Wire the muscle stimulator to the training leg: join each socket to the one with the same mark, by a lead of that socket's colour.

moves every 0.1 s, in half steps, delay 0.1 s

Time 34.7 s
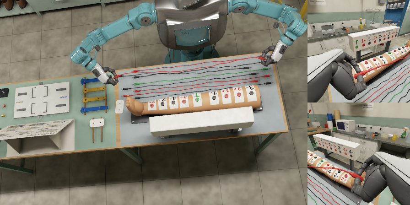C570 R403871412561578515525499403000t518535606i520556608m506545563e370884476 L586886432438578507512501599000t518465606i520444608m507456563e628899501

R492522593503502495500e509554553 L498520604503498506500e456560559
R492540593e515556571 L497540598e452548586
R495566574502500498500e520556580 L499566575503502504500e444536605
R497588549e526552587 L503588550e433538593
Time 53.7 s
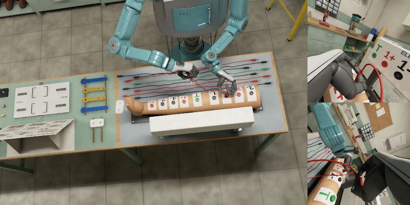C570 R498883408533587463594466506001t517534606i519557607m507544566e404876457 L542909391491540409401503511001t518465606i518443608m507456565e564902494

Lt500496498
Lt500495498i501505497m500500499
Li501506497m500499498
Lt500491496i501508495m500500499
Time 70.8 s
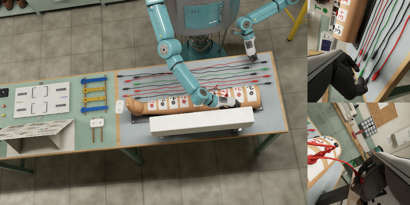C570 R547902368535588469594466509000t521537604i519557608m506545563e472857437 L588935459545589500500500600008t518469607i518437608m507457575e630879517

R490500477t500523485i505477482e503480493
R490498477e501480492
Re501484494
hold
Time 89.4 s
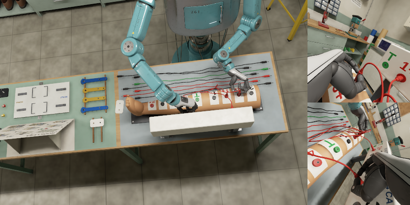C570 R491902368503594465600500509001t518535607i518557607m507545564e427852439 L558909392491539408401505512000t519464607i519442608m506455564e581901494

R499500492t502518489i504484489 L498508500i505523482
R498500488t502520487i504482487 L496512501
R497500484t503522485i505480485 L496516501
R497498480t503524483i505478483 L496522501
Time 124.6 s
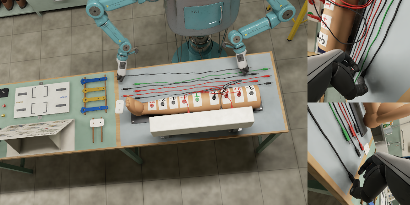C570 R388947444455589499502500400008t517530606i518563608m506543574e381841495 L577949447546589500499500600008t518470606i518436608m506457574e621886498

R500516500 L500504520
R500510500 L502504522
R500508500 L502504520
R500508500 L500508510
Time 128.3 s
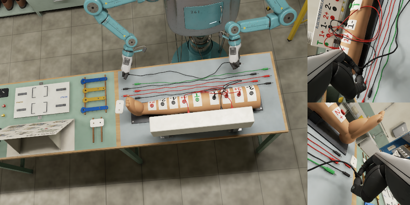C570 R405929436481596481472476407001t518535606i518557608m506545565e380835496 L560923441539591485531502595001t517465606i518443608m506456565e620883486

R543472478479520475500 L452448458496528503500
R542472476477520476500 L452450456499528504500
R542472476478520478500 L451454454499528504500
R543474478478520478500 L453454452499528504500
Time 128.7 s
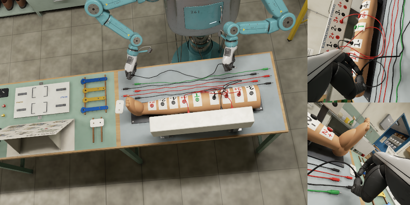C570 R413924432493595470456470415001t518535606i518557608m506545565e380838495 L551914433534591477548504588001t517465606i518443608m506456565e617881479

R543474478478520478500 L453456452499528504500e485472452
R542474476477522476500e509534482 L454458449499528504500
R542476476477522476500 L452460448497528505500
R543476478478520478500 L454460445497528505500i501503498m500500501
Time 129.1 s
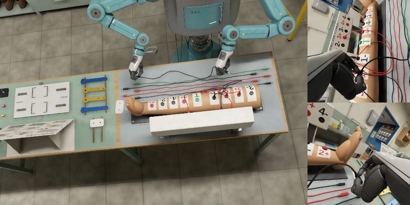C570 R423918426503589455438466429001t517535606i518557608m506545565e382845493 L540904422526592470565506576001t517465606i518443608m506456565e614875469

R543476480480520477500i501497498 L454460445499530504500
R543476478479520475500 L455464443499530504500
R541476479477520476500 L455466443499528504500
R541476480478520478500 L457466443497528505500t501496498i500504498m500500499
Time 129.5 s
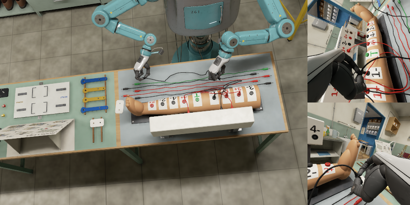C570 R432912421510580441423469445001t517535606i519557608m506545565e385854489 L530896410517592464579509560001t517465607i519443608m506456566e610869460

R541478480478520478500 L459468442497528505500m500499498
R543478480478520478500 L459470442499530504500t501495498i500505498
R541478480480520477500e543564490 L461470440499530504500t501494497i501506497m500499498
R541478480479520475500e549572503 L461472440497528505500
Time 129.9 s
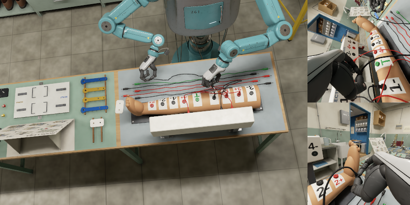C570 R443906416513565425410476464001t517535606i519557607m506545565e395870484 L519889395505592461591512540001t518465607i518443608m506455564e603861451

R539482481477520476500e557576512 L463474442497528505500
R537486481478522478500e566576515 L466478443499528504500
R535490480478522478500e572572518 L470480444499528504500
R531498478477520476500e573566524 L477488449498526502500
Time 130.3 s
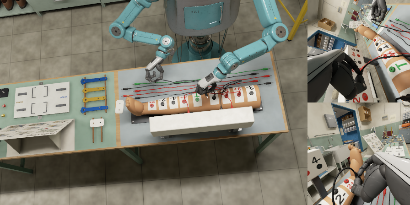C570 R450902412511553416403487479001t517535606i519557607m506545565e404882486 L512884384495591460596515523001t518465606i518443608m506455563e597855446

R523504480478518478500e570554526 L484496456496524503500
R512506488487512486500e544532519 L493500475498514502500
R505502495
R502500500498500500500 L500500500t501495497i501505497
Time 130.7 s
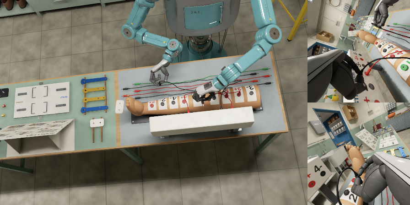C570 R455901408506540408400500493001t517535606i519557607m506545565e417893491 L508882375487591460598518507001t518465606i518443608m506455563e589852443

Lt501497498i501503498
Lt500497499m500500501
Li500502499m500501502
Lt500497499
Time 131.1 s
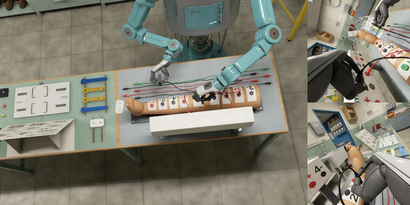C570 R455901407506539408400500493001t517535606i519557607m506545565e418893491 L508882375487591460598518507002t518466606i519443607m506455563e589852443

hold
L502500502
hold
hold
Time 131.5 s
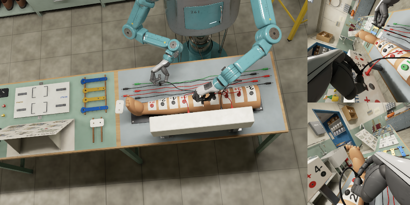C570 R455901408506539408400500493001t517535606i519557607m506545565e418893491 L508882375487591460598517507001t518465606i518443608m506456565e589852443

hold
R501492471502500500500e521510494 L497522496500502500500
R506486440e542520486 L495542495
R507484424502500502500e552518472 L493552495500502500500
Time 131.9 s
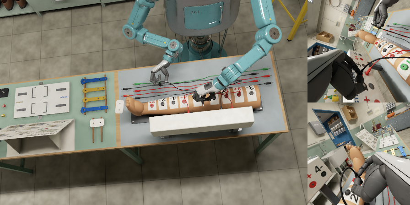C570 R455900404506539408400500493001t517535606i519557607m506545565e422895490 L508885375486591460598517506001t518465606i518443608m506456565e588854443

R506488422t501503499i500496498 L493552495
R507512434502500502500t501504499m500500499 L493550495
R505536450t501505498i501495497 L495546495500502500500
R501544473m500500498 L495536495
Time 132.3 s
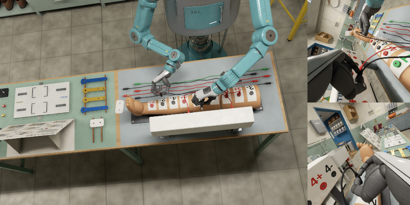C570 R456900390505541409400499494001t518535606i518557607m506545565e429896484 L507895374486591460598517505001t518465606i518443608m506456565e585858444

R501540492t501506497i501494497 L495528497
R500524502t501505498 L498516498
R500508502t500503499i500497499
Rm500500501
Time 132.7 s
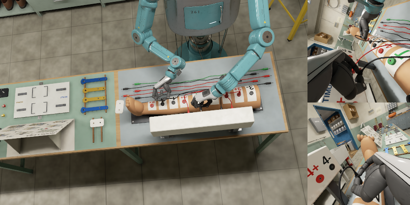C570 R457908386505541409400499494001t518535606i518557607m506545563e431897483 L506901373486591461598518505001t518465606i518443608m506456565e583860445

hold
R500502500m500500502
R500506500499500504500 L495500495498500498500
R500512498495498507500 L492502489
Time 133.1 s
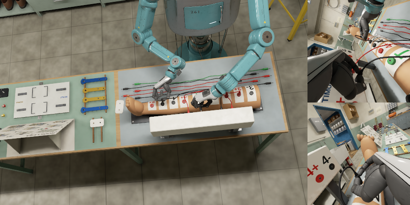C570 R457908386505541409400499494001t518535606i518557608m506544565e431897483 L506901373486591460598517505001t518465606i518443608m506456565e582860445

R497514496497500507500e495498497 L494504487
R495512497 L496504489
R495510497500500500500 L496502489
R496512499 L498502488
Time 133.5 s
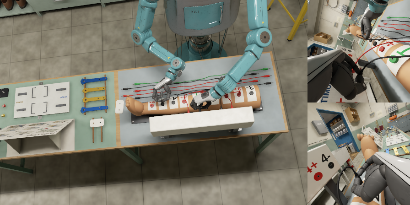C570 R456911386504540408400495494001t518535606i518557608m506544565e430897483 L505902371486591460598517504001t518465606i518443608m506456565e578859444

R498512500 L498500490
R502510500 L500498490
hold
Ri501497498
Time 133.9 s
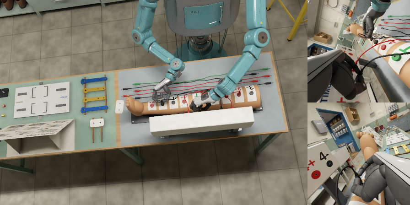C570 R456913386504539408400495493001t518535606i518557608m506544565e430897483 L504902369486590460598517504001t518465606i518443608m506456565e576858444

Ri501496498 Li501504498m500500501
Rt500504498i501495497m500500499 Lt500496498m500499500
Rt500507497i501493496 L502502498t500493497i501507497
Rt502515492i503487491m500499500 Lt501486493i502513493
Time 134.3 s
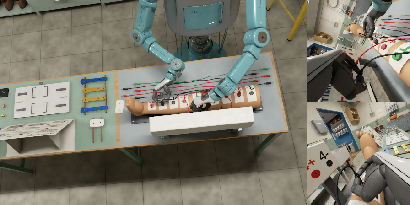C570 R456913386504539408400495493001t518535606i519557608m506545565e430897483 L504902369486590460598517504001t518466606i519443608m506456565e576858444

R502502498t503523485i505480485m500500501 L502502498t502478486i504519486
Rt503525483i505478483m500500499 Lt503475482i505522482m500500499
Ri505477482 L502500498t503474482i503523482
R502504500t503525482m500501498 L501500494m500500498
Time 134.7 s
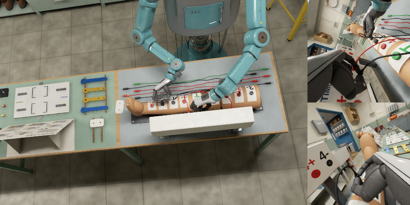C570 R456913386504539408400495493001t518535607i518557607m506544565e431897483 L505902369486590460598517504001t518465607i520444608m506455565e576858444

R502508500i505477482 L503500491
R502512500 L504496489
R504514499 L505496485
R504516499 L507498481
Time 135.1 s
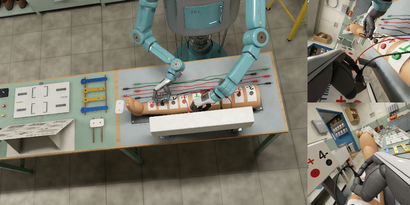C570 R456914386504539408400495493001t519535607i519557607m506545563e431897484 L505902368486591460598517504000t519464606i519443608m506455563e575858444

R506520501 L509498480
R506524501 L510498478
R508526499 L510498476
R508522501 L508498478t501477484i505524481
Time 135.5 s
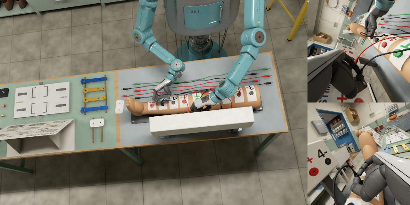C570 R456916386504539408400495494001t520536607i519557607m506545563e432897484 L505902366486591460598517504000t520463606i519443608m506455563e572856443

R506520501 L509498480t501476483
hold
Le499486494
L509498480
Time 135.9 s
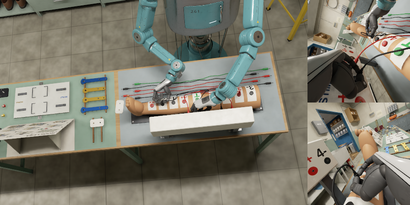C570 R456916386504538408400495494000t521536607i519557608m506545563e432897484 L505902366486591460599517503000t520463606i519443608m506455563e571856443

hold
hold
R504512499t500520487i503481488 L506498487t501481488i504519487
R502506500t500507496i501493496 L503500495t500493496i501507496
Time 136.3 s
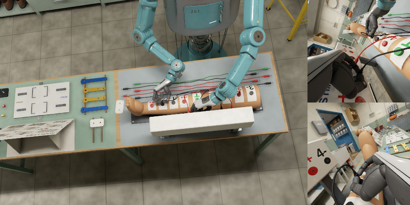C570 R456916386504538408400495494000t521536607i519557608m506545563e432897484 L505902366486591460599517503000t520463606i519443608m506455563e571855443

R502504500t500499500i500501500 L504502497t500501500i501500500
R502502498t500498500 Lt500501500i500499500
Rt500497500i500502500 L502502498t500502500i500498500
R500500500t500497500i500502500 L502500500500500500500t500502500i499498500
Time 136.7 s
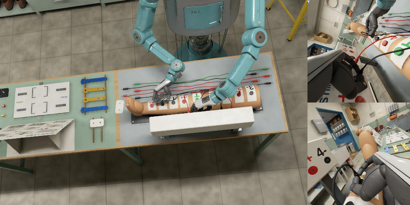C570 R456916386504540408400495493001t521535607i519558608m506545563e431897484 L505902366486590459598517504001t520465606i519442609m506455563e574856443

R500498510t499494500i499506500m500499502 L502492502t500506501i499494500m500501502
R500496522t498495500i499507500m500499505 L505480503t499508501i499492499m500501505
R498492535t497496500m500498507e483498519 L506464509t498505501i499494499m500502507
R496486543500500502500i499502500m500499507e476496523 L509458517500498500500t498502500i499498499m500501507
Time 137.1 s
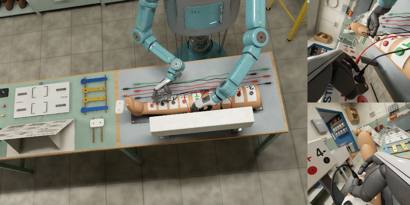C570 R456916388505540408400496493009t520530607i518564608m506544565e431898486 L506900366486590459598517504009t520470606i518436608m506456565e575855443

R488482547508492509500m500500506 L522462531500492500500m500500506
R481480544515486518500t499500500 L536470544502484498500i500501500
R476486539520482523500 L552480554504478497500m500500503
R473496533522480522500t499502500i500498500m500500501 L563488558504476499500t499498500i500502500m500500502
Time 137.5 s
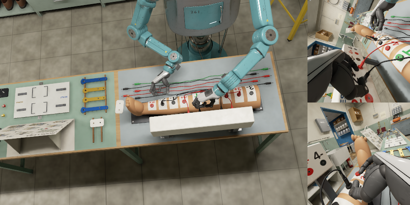C570 R453912399507547412402488486011t518528607i517566608m506544573e419894493 L512892373491591458598516512012t518472606i517434608m506457573e593854445

R472502527522480522500t500505498i501496498 L569494557504474499500t500497499i501502499m500500501
R472504525522480522500t500502500i500498500 L571496556504474497500t500490496i501509496m500500498
R472506523522480522500t501505498i501495498m500500499 L571496554504472497500t500498499i500503499m500499500
R471508521522480522500t501510496i502490496m500500497 L573498554504472499500t501493497i501508497m500500498
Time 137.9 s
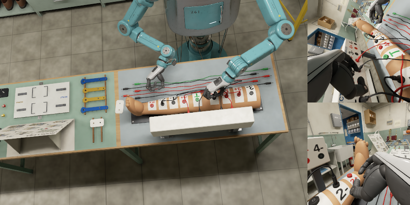C570 R448913404510560421407477470007t518531606i518563607m506543574e410889495 L525891384499591459595514529007t518468605i518437606m506457574e607856451

R471508521522480522500t500499500i500499500m500500501e449456501 L574502552504474499500t500504502i499497502m500500501
R474510523522480522500t499496502i499504502e453454498 L574504552504474497500
R473510521522480522500t499493503e457454499 L574504550503472495500
R473512521522480522500e462454501 L574506550504472497500
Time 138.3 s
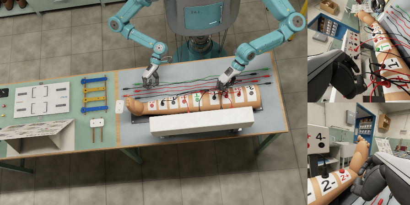C570 R442915410510574433418468453003t518534605i518560606m507543574e400880496 L542891395508592461587512548004t518467605i518439607m506457573e621857461

R471512519523480524500e465454498 L574512550504472497500
R473512519523480524500e469454497 L575516548504472497500
R473514517522482522500 L575518546503472495500
R473514517522480522500 L573522546503472495500
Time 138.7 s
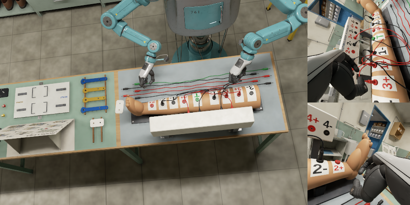C570 R435919415504586449434464434008t517530606i518563607m507543575e391868496 L560893407518592467574509567007t518469606i518437607m506457574e634857475

R473514517522480522500 L571528546503470495500
R475516519522480522500 L571532546503470495500
R475516517522480522500 L569538545503470495500
R475516517522480522500 L567544543503470495500
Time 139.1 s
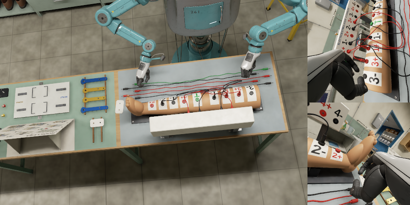C570 R430922419496593462449466421008t517530606i518563607m507543575e387861495 L574898416527592473560506580007t518469606i518437607m506457574e639856485

R476516516522480522500 L562550542503468495500
R476518516522480522500 L558556542501468496500
R476518516522482522500 L554562541501468496500e508500531
R476518516522480522500 L550564542503468495500
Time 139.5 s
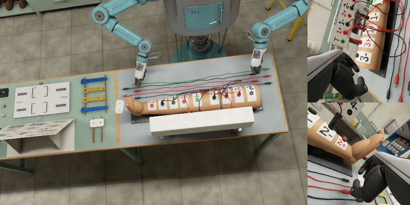C570 R424926423485596476467472410008t517530606i518563607m507543575e385855495 L588909426535592481540504592007t518469606i518437607m506457574e643855495

R478520516522480522500 L546566541503468493500
R478520516522480522500 L540568542501470494500
R480522516522480522500 L536566540501470496500
R482524513520480523500 L533564539501470496500
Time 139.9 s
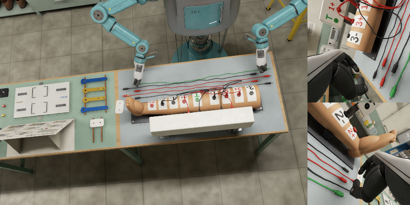C570 R418930427470595490487485402008t517530606i518563607m507543575e384852494 L599924437542590492515501599007t518469606i518437607m506457574e643859501

R488526510520480523500 L528558532501470496500
R491528508520482521500 L518546523501474496500
R495518505515490514500 L510526510502484498500
R498506500505496505500 L503508504
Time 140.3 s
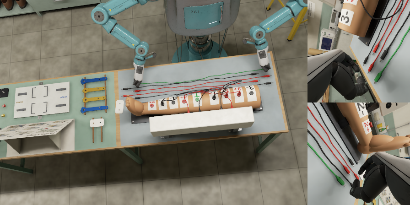C570 R415935430457590497501498400008t517530606i518563607m507543575e385854493 L604935443545589501497500600007t518469606i518437607m506457574e640864502

hold
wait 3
L500500498
hold
L500500498
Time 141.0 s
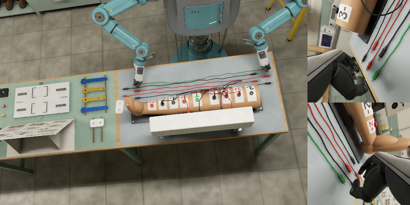C570 R415936430455589499502500400008t517530606i518563607m507543575e385855493 L604936443545589503494500600007t518469606i518437607m506457574e640865502

hold
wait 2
R498518500 L500512500
R498536500500498500500 L500526498
R498546502500496502500 L500532498
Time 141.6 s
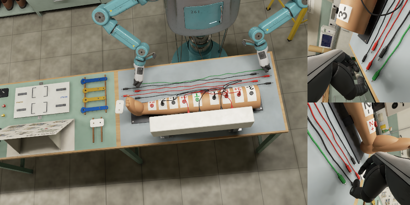C570 R415938430455589499503500400008t517530606i518563607m507543575e386857493 L604937443545589503494500600007t518469606i518437607m506457574e639867502

R500546502 L500532500
R500538500500498500500 L500532500
R500528500 L502532500500500498500
R500518502 L500530500
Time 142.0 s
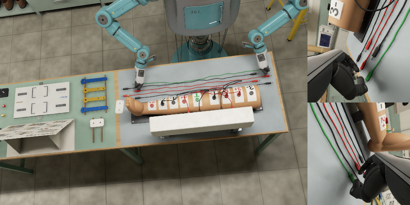C570 R415946430454589498504500400008t517530606i518563607m507543575e388862494 L604943443545589503494500600007t518469606i518437607m506457574e637869502

R499512506 L500528500
R499506514 L500522500e497506494
R498504525 L500516500
R499502527 L500510500
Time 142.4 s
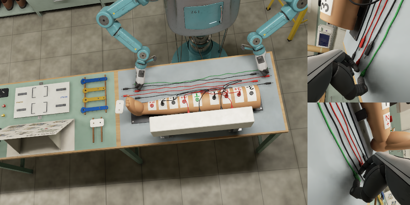C570 R414949431454589498505500400008t517530606i518563607m507543575e388863494 L604949443546589503494500600007t518469606i518437607m506457574e636872501

R500504522 L500508500
R500512510 L500508500
R500516500 L500506500
R500512498 L500504500
